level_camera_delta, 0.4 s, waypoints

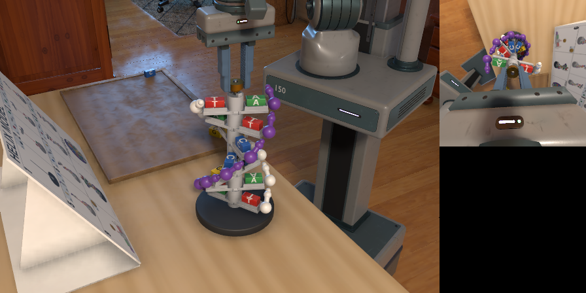R 21 328 714, 0 100 0, -93 0 -36, 24. Camera 598, -1 54 84, 100 1 0

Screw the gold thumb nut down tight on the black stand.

R501500501500605501476
